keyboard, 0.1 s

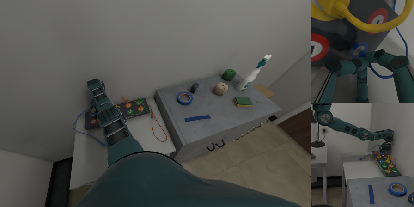R -427 639 422, -63 75 -19, -71 -66 -25, 4, tips 0 3 146, 12 7 151, -12 7 151. Base. Camera 712, 0 79 61, 100 0 0

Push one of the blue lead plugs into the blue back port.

> a1 r1 x4
